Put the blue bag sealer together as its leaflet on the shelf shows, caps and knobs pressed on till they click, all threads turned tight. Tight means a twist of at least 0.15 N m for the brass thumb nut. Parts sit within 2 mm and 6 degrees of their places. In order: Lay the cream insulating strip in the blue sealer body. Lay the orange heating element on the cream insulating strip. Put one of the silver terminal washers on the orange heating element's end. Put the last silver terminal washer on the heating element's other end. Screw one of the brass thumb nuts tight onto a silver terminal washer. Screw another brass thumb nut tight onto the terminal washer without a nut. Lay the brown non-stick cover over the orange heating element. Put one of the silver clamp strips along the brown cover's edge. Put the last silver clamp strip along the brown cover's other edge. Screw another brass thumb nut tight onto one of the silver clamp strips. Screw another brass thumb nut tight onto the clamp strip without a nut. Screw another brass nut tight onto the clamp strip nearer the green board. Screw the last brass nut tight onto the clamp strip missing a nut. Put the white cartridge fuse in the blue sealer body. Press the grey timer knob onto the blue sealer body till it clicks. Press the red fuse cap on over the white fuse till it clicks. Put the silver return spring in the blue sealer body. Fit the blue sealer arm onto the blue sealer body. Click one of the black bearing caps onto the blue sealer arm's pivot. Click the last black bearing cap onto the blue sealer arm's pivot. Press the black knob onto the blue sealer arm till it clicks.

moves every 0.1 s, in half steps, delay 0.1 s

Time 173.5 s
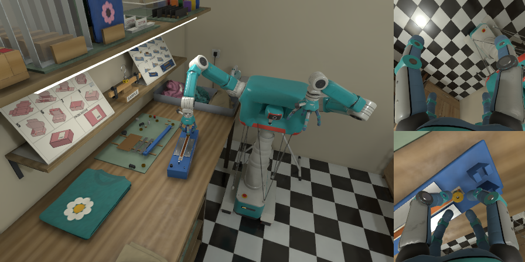C536 R495708543503599515600497506035t500476623i524500623m500524623r476500623e508624598 L639653492500600500405500531126t500573623i573500623m500427623r427500623e705633492

R465480535496428491500
R457494540494414490500
R457496540493412492500t500499500
R459496541495412493500
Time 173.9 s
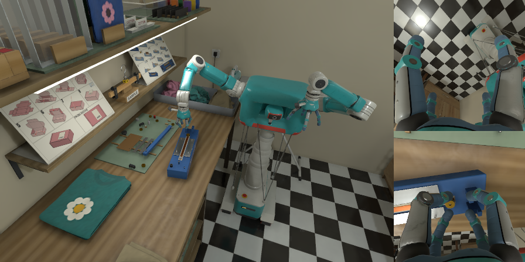C536 R488704550502599512582492556033t500477623i524500623m500523623r476500624e504627609 L639653492500600500405500531126t500573623i573500623m500427623r427500623e705633492

R459498541495412493500
R457498540494412494500m500501500
R457498540496412495500
R459496541496412495500
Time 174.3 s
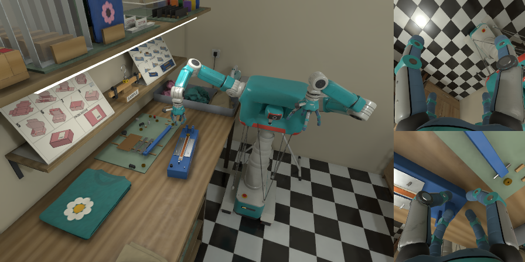C536 R478703558501600508529492595034t500476623i524500623m500524623r476500624e499637622 L639653492500600500405500531126t500573623i573500623m500427623r427500623e705633492

R459496541495412497500e489558544
R457498540495414497500e493554537
R460498540496416498500e497544530
R465498533496424500500
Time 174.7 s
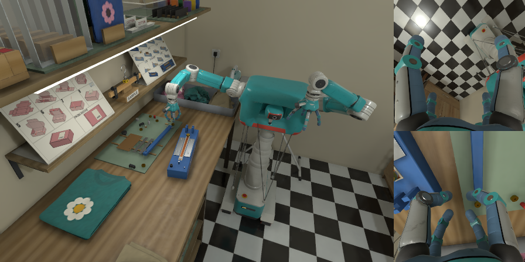C536 R469703567500600504464497593035t500476623i524500623m500524623r476500624e496650632 L639653493500600500405500531126t500573623i573500623m500427623r427500623e705632492

R470498529496436500500
R479498521498454499500
R488496514500472500500
R494496506500486500500
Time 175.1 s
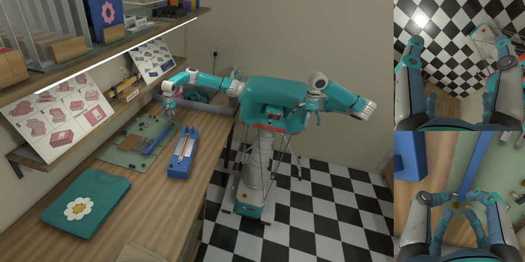C536 R463703572500600501429499570035t500476623i524500623m500524623r476500624e496657636 L639653493500600500405500531126t500573623i573500623m500427623r427500623e705633492

hold
hold
hold
B502500500
B510500500
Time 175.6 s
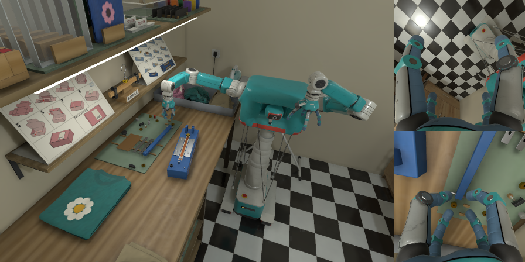C536 R462703572500600501426499568035t500476623i524500623m500524623r476500624e496658636 L639653492500600500405500531126t500573623i573500623m500427623r427500623e705632492

R500498500 B520500499
B530500499
B539500499
B547500498
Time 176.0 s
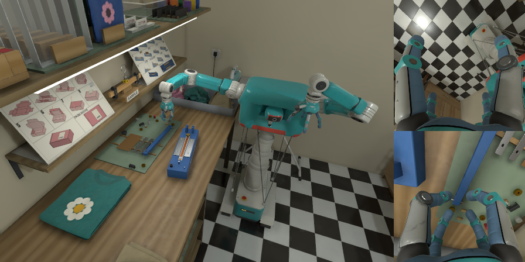C536 R461703567500600501426499568035t500476623i524500623m500524623r476500624e494658628 L637653487500600500405500531126t500573623i573500623m500427623r427500623e702632484

B554500497
B560500497
B564499496
B566499497
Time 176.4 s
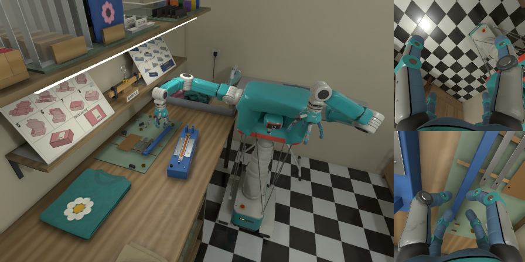C536 R453703543500600501427499568035t500476623i524500623m500524623r476500624e487658606 L629653462500600500405500531126t500573623i573500623m500427623r427500623e695632462

B567499500
B566499501
B562499500
B557499501
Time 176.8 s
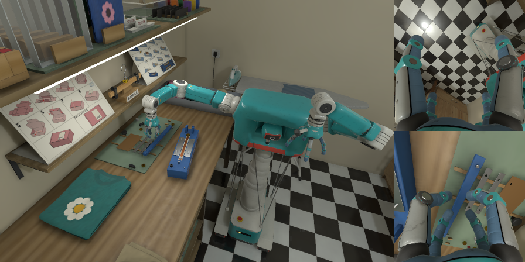C536 R444703517500600501427499569035t500476623i524500623m500524623r476500624e478658580 L619653434500600500405500532126t500573623i573500623m500427623r427500623e685632433

B550499502
B542499502
B534499502
B524499502
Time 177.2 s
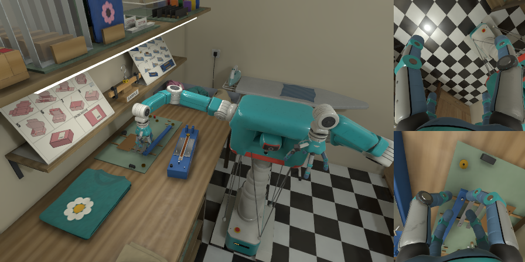C536 R436703496500600501428499569035t500476623i524500623m500524623r476500624e471658560 L612653413500600500405500532126t500573623i573500623m500427623r427500623e677632412

B514499502
hold
hold
hold
